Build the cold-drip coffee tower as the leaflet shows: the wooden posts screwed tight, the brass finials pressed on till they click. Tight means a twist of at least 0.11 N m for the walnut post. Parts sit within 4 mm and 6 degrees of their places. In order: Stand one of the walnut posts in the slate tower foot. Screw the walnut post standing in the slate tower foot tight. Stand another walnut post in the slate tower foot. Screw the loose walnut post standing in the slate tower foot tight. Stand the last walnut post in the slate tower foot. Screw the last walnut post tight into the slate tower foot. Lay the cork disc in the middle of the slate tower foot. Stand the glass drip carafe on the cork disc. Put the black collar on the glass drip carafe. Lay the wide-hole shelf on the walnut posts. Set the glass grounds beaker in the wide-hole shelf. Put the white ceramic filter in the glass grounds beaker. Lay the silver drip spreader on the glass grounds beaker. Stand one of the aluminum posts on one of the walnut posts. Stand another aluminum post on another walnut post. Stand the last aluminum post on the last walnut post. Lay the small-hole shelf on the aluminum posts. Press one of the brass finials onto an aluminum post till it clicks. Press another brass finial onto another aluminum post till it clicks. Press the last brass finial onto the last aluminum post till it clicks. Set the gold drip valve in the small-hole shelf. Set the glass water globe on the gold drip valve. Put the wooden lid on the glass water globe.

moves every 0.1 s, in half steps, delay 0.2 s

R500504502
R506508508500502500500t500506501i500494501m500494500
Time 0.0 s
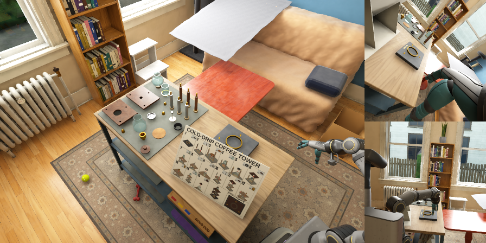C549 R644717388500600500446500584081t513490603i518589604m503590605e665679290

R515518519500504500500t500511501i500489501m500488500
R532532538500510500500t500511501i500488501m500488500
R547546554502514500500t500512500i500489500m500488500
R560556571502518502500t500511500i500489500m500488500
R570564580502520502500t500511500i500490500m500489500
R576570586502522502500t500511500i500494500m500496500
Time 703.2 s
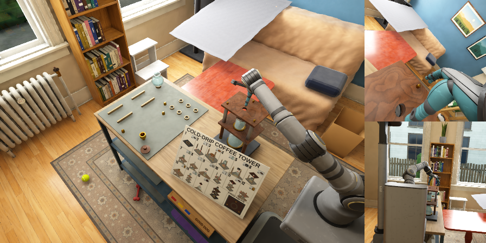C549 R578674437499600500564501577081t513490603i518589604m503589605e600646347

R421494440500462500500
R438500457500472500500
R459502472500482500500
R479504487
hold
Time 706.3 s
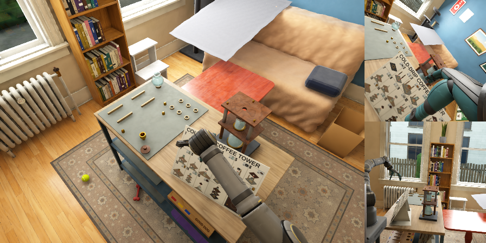C549 R520671365500600500543500590081t513490603i518589604m503589605e555643278

B499533448
B499537441
B499540434
B499544429
B499547424
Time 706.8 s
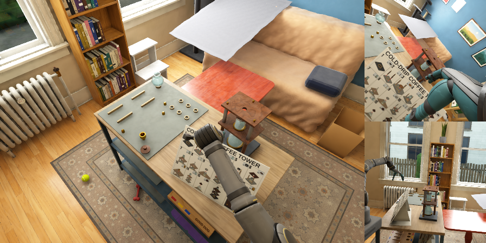C549 R529671369500600500558500581081t513490603i518589604m503589605e548643277

B499550420
B499552416
B499554413
B499556411
B500557410
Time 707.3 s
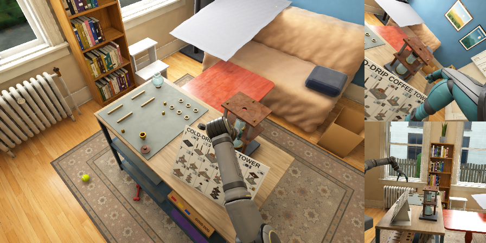C549 R545671372500600500578500562081t513490603i518589604m503589605e538643278

B500557409
B500557409
B499556410
B499555412
B499554414
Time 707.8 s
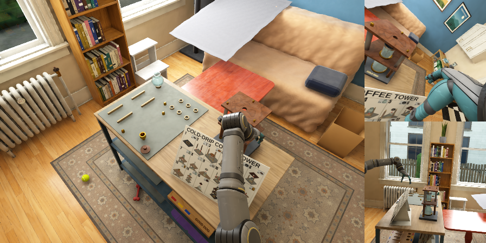C549 R563671369500600500594500535081t513490603i518589604m503589605e528643284

B500552417
B500549420
B499547425
B498544430
B498540436
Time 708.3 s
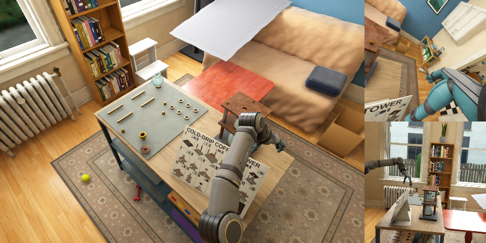C549 R578671363500600500600500506081t513490603i518589604m503589605e522644292

B499536442
B499532449
B499528456
B499523463
B499518471
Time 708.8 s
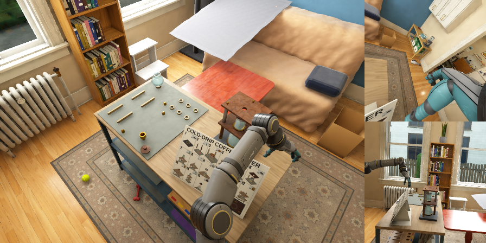C549 R588671356500600500599500486081t513490603i518589604m503589605e518644297

B500512480
B501507488
R505504516 B501504495
B501508498
R503496510 B501516497
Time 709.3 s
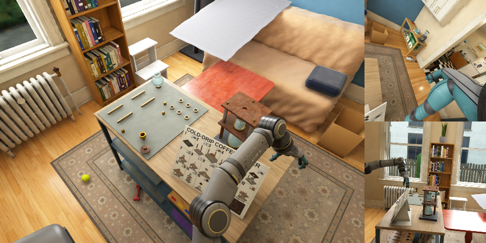C549 R591672351500600500597500478081t513490603i518589604m503589605e518645300

R501496512 B502528494
B502538492
R505498512 B502548490
B502556488
R505496512 B503563486
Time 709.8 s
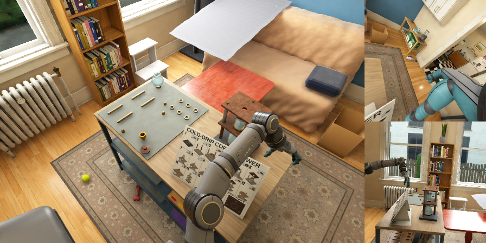C549 R584671358500600500597500476081t513490603i518589604m503589605e508646310

B504568485
B505572484
B505574484
B505573484
B504571485
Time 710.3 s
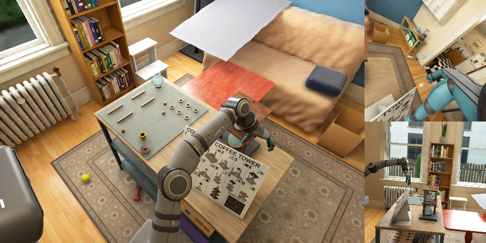C549 R564671374500600500596500471081t513490603i518589604m503589605e486646330

B504568485
B504563486
B504556488
B503547490
B502537492
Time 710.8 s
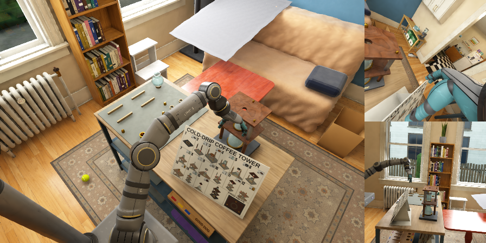C549 R544671393500600500594500466081t513490603i518589604m503589605e465646351

B501527494
B501516496
B501509499
B504513500
B508526500
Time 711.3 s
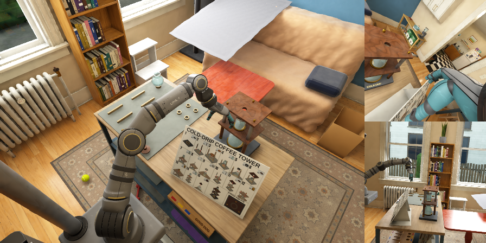C549 R535671400500600500593500464081t513490603i518589604m503589605e457646360

B512541500
B515551501
B516556501
B516554500
B514547500
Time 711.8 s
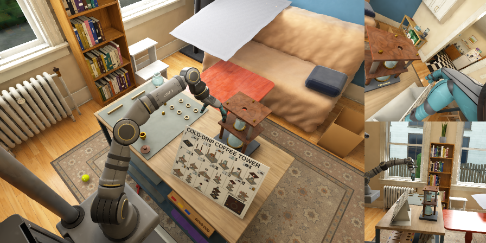C549 R526671416500600500593500464081t513490603i518589604m503589605e446646378

B510535500
B505519500
hold
hold
hold
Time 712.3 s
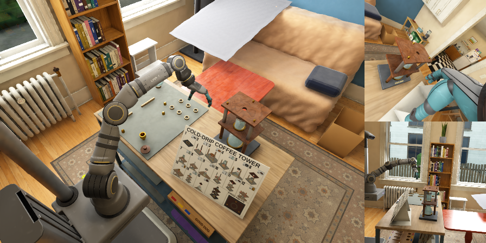C549 R516671432500600500593500464081t513490603i518589604m503589605e438646390

hold
hold
hold
R497512518500494500500t500503501i500499500m500499500
R486528531500488500500t500511501i500494501m500493500
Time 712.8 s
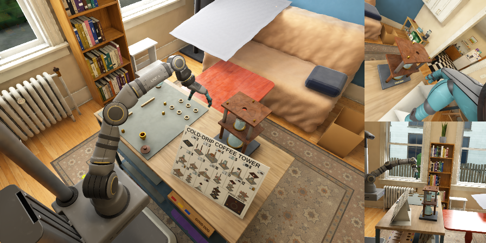C549 R516671431500600500593500464081t513490603i518589604m503589605e438646390

R469550549500478500500t500516501i500488501m500488500
R459568562500470500500i500486500m500488500
R448582573500462500500t500511500i500488500m500488500
R442592581500458500500t500505500i500488500m500488500
R440596585500458500500t500506500i500494500m500493500
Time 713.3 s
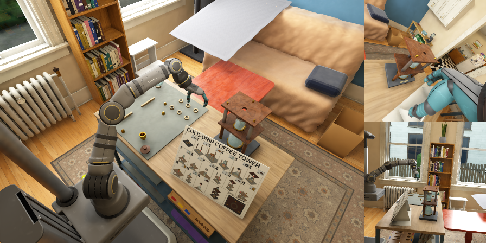C549 R511679438499600500597501476059t513505605i517575605m503577605e431646392

R437598587500458500500t500505500i500495500m500495500
R437598587500456500500m500499500
R438598585500456500500t501515498i500490499m500495499
R438596585500456500500t500501500i500498500m500499500
R438598585502456500500i500501500m500499500
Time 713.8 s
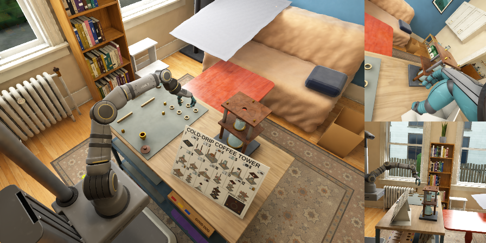C549 R498698454499600500600501505041t513513605i517566605m503568605e423649394

R440598585502456500500
R440598585502456500500
R439598587500456500500
R437598587502456500500t500499500
R439598587502456500500
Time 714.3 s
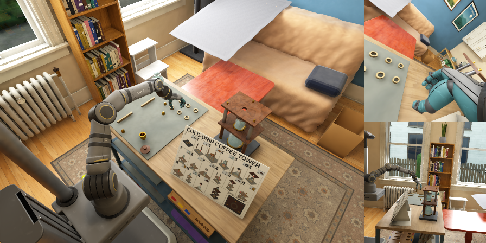C549 R485717469499600500594501534039t513514605i517565605m503566605e421656398

R439598587502456500500
R439598589502456500500
R439598589502458500500
R444592585502460500500
R452582576502464500500
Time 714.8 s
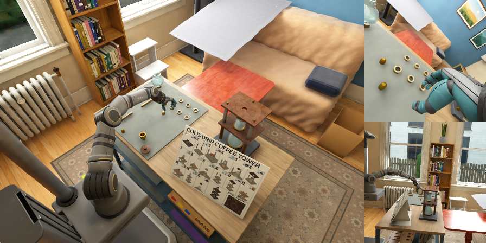C549 R472737485500600499579501561040t513513605i517565605m503566605e425670403

R467564562502472500500
R478546547502482500500
R490526534502490500500
R499514522
hold
